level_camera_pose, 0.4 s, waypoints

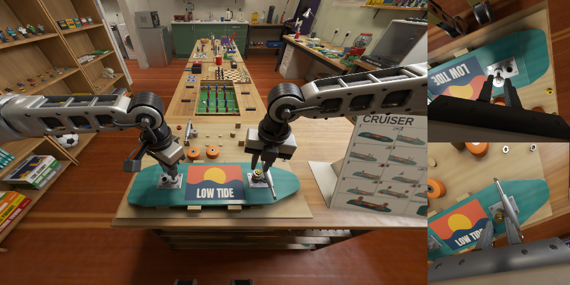R 137 350 250, 0 100 0, 98 0 -22, 25. L -132 365 245, 0 100 0, -83 0 56, 24. Base. Head 0 45. Camera 473, 0 71 71, 100 0 0
R534588313500600500598500478025 L467591311500600500417500556024 B500500500 E500500

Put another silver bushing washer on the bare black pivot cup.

R534588313500600500598500479025 L467592311500600500428500570021 E499500
